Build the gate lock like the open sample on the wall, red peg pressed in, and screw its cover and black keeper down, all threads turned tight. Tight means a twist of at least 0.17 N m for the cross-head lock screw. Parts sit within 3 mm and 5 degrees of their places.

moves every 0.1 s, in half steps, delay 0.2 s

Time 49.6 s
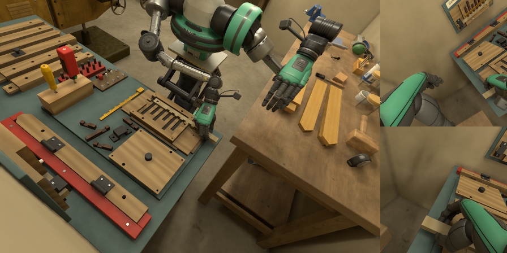C550 R554665372529594480445499417020t515528624i523564625m507564625r490540559l479540553e481623449 L588593365501600500554500584096t515512623i521394624m504394625r487393622l472396602e637613416

R461500525r500501498l500501498e453502509
R461500525
R465500522
R470500520r499502499l500501500
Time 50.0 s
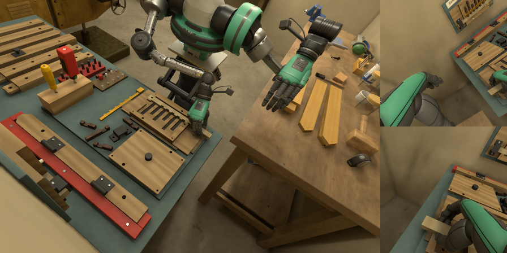C550 R546665377529594480445499417020t515528624i523564625m506564625r490541556l478541551e472624451 L588592365501600500554500584096t515512623i521394624m504394625r487393622l472396602e637613416

R476500516
R479500513
R485500509
R491500505
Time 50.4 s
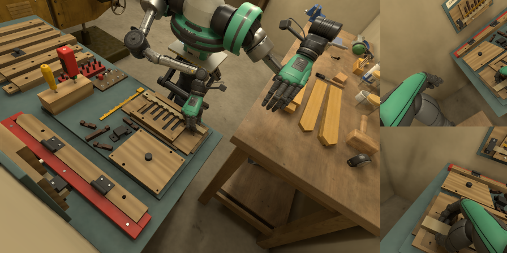C550 R540665381529594480445499416020t515528624i523564625m506564625r490543556l478542551e466626454 L588593365501600500554500584096t515512623i521394624m504394625r487393622l472396602e637613416

hold
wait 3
R503500499
hold
hold
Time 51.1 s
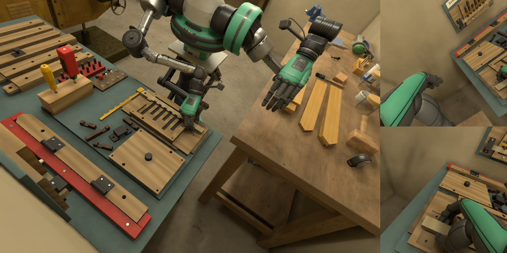C550 R539665381529594480445499417020t515528624i523564625m506564625r490543556l478542551e465626454 L588592365501600500554500584096t515512623i521394624m504394625r487393622l472396602e637613416

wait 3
Rt500513496i500496499
hold
hold
Rt500507499i500498500m500496499
Rt500500501i499500500m500499500
Rt500499500i500501500m500501500
Rt500499500i500502500m500502500
Rt500498500i500502500m500502500
Rt500498500i500503500m500503500
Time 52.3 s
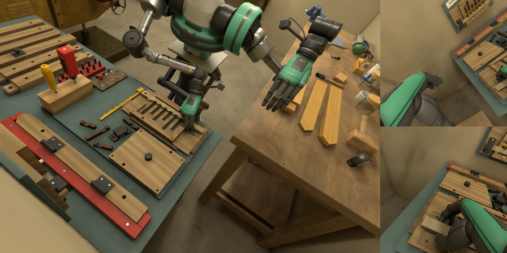C550 R539665381529594480445499417025t515526625i524566625m506566625r490543556l478542551e465626454 L588593365501600500554500584096t515512623i521394624m504394625r487393622l472396602e637613416

Ri500501500
Ri500501500m500503500r500499502l500500503
Rt500499500i500501500r500498506l501498505
Ri500502500r500499504l501498506
Rr500499506
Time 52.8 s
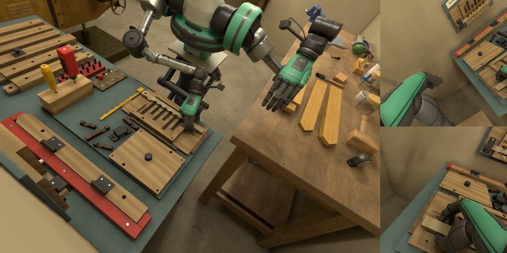C550 R539665381529594480445499417029t515524624i524568625m506569625r490542559l478541554e465626454 L588592365501600500554500584096t515512623i521394624m504394625r487393622l472396602e637613416

Rr500499505
R500492500r500498503l500500502
R500482500r500500502
R500472500r500500501
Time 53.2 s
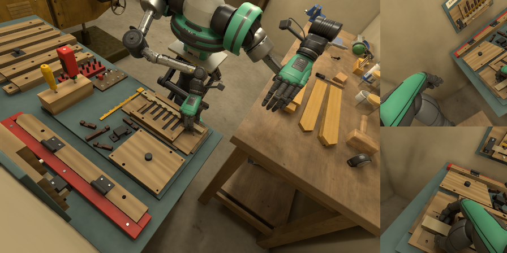C550 R539664381529594480445499417031t515524625i524570625m506570625r490540565l478540558e465626454 L588592365501600500554500584096t515512623i521394624m504394625r487393622l472396602e637613416

R500462500l501499501e498482488
R500468500
R500484500
hold
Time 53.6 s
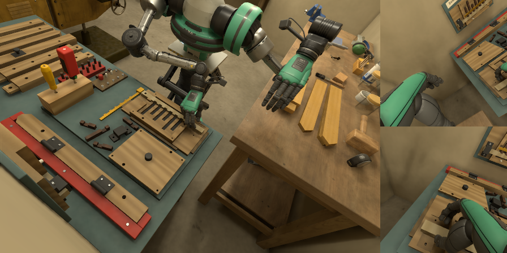C550 R539658381529594480445499417031t515524625i524570625m506570625r490540566l479539560e465623453 L588593365501600500554500584096t515512623i521394624m504394625r487393622l472396602e637613416

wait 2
Rt500499500i500502501
Rt500491501i499511502m499491494
Rt500479502i496523502m499478477
Rt500470499i493529498m500477462
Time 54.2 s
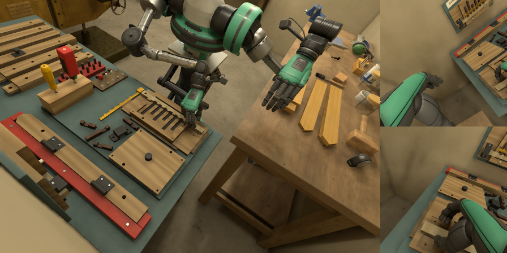C550 R539657381529594480445499417034t515522625i523574626m506567624r490540566l479539560e465623453 L588592365501600500554500584096t515512623i521394624m504394625r487393622l472396602e637613416

Rt500474497i494523496m500487463
Ri498513497m501496475
Ri498505498m501500488
Rm500499495
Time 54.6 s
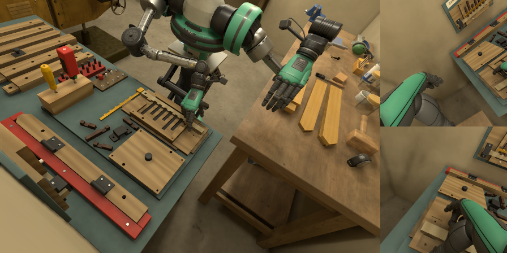C550 R539657381529594480445499417070t515490624i517605624m506544580r490540566l479539560e465623453 L588592365501600500554500584096t515512623i521394624m504394625r487393622l472396602e637613416

Rm500499498
R490498498t500509501i499498501
R468494493501502503500t500511501i499493500
R444490488501504503500t500512500i499489500e464482504
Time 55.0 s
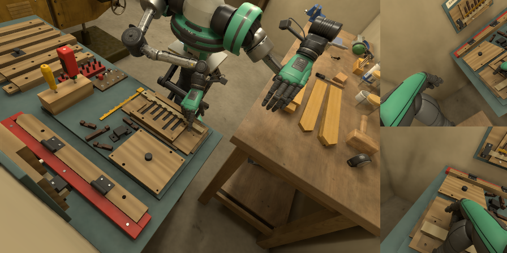C550 R538657381529594480445499417067t515491624i515601625m506543575r490540566l479539560e464623453 L588592365501600500554500584096t515512623i521394624m504394625r487393622l472396602e637613416

R423488483501506503500t500512500i500489500e449476509
R412490478502506501500t500513500i500489500e446482516
R408494477502506501500t500503500i500499500e450488522
R408496477501508503500t501515499i501485499m500500498r500500499l500500499e453490524
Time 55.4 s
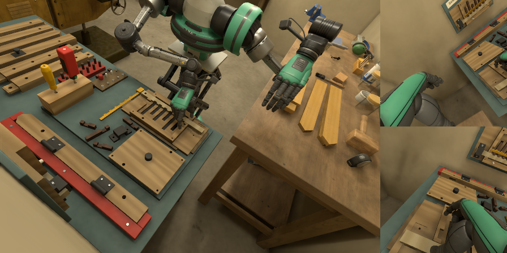C550 R520655377526594480441499419041t515509624i515586626m506543575r490540566l479539560e454619455 L588593365501600500554500584096t515512623i521394624m504394625r487393622l472396602e637613416

R409498480503508503500t500502500i500498500m500501500r500501500l500501500e458490524
R408500477503506503500t500503500i500496500r500500501l500500501e460490523
R408500477501506503500m500500501r500500501l500500501e462488523
R408500477501508503500e467488523
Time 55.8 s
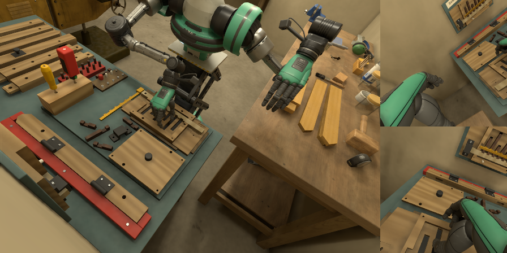C550 R503655372524595480438499422034t515514624i515581625m506544574r490540566l479540560e445617460 L588593365501600500554500584096t515512623i521394624m504394625r487393622l472396602e637613416

R407502479501508503500e470488520
R410504478501506503500
R410506478503506503500
R415506480501506503500
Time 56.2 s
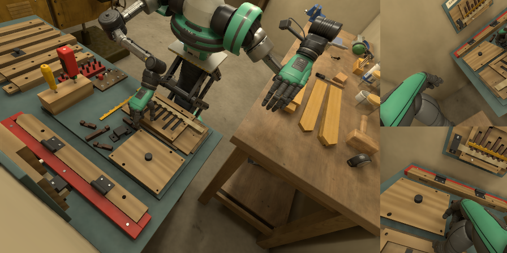C550 R482655367521596480434499425033t515514624i515580626m506544575r490540567l479539560e438614465 L588593365501600500554500584096t515512623i521394624m504394625r487393622l472396602e637614416

R429510483501506503500
R447512487
R464508492500504500500
R478506495
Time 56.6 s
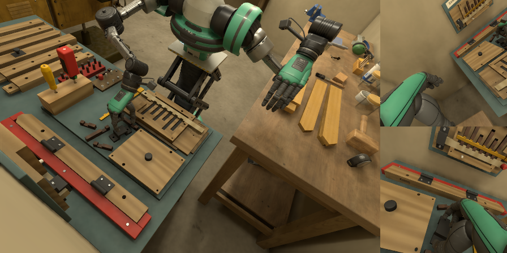C550 R466657364519596481431499428033t515514624i515580626m506544575r490540567l479539560e435614468 L587592365501600500554500584096t515512623i521394624m504394625r487393622l472396602e637613416

hold
hold
hold
hold
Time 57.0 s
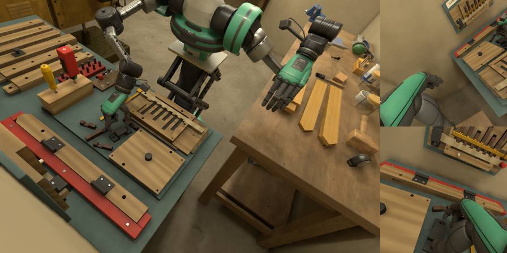C550 R464658363519596480430499429033t515514624i515580626m506544575r490540567l479539560e435614468 L588592365501600500554500584096t515512623i521394624m504394625r487393622l472396602e637613416

R499512502
R499526502501500503500
R499532502e504506502
R502528501e502504501
R502518501
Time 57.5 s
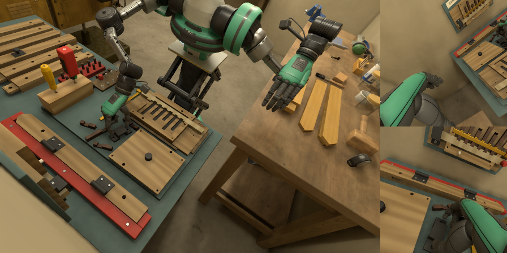C550 R463662363518597481430499429033t515514624i515580626m506544575r490540567l479539560e435615468 L588592365501600500554500584096t515512623i521394624m504394625r487393622l472396602e637613416

R502510501
R500502500
hold
hold
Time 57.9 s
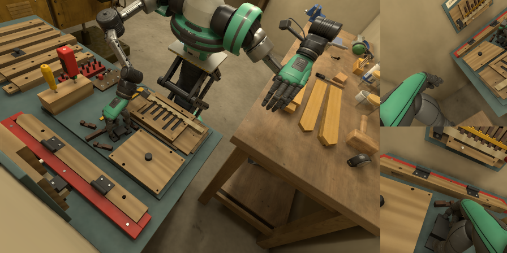C550 R464665363518597481430499429033t515514624i515580626m506544575r490540567l479539560e436616468 L588592365501600500554500584096t515512623i521394624m504394625r487393622l472396602e637613416

Rt500503500i500497500
Rt500505500i500495500
Rt500505500i500495500
Rt500504500i500495500
Rt500504500i500494500
